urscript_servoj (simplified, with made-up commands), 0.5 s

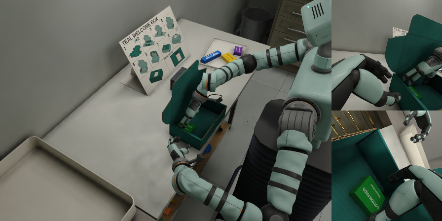R joints 72 2 -55 78 69 -77 10, 454 210 902, 27 -2 -96, 6 100 0, 81, tips 13 -8 104, 18 86 105, 3 87 105. L joints -12 58 22 105 145 -66 12, 394 369 966, 3 -89 -46, -98 6 -18, 31, tips 13 -17 105, 17 -61 105, 3 -61 105. Torso joints 231. Base. Camera 112 965 1860, 35 -58 -73, -86 -51 0
right: servoj([1.2652, 0.0279, -0.9582, 1.3671, 1.2029, -1.3484, 0.1697])
right: rq_move(0)
right: set_thumb([0.013, -0.008, 0.104])
right: set_index([0.018, 0.086, 0.105])
right: set_middle([0.003, 0.087, 0.105])
left: servoj([-0.2016, 1.0055, 0.3900, 1.8391, 2.5342, -1.1519, 0.2160])
left: rq_move(157)
left: set_thumb([0.013, -0.017, 0.105])
left: set_index([0.017, -0.061, 0.105])
left: set_middle([0.003, -0.061, 0.105])
set_torso([0.231])
set_base([0.000, 0.000, 0.0000])

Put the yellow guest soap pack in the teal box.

right: servoj([1.2975, 0.2855, -0.9591, 1.7630, 1.3450, -1.5235, 0.4576])
right: set_thumb([0.013, -0.008, 0.105])
right: set_index([0.018, 0.087, 0.105])
left: servoj([-0.2012, 1.0051, 0.3886, 1.8392, 2.5326, -1.1510, 0.2157])
set_base([0.000, 0.000, -0.0001])
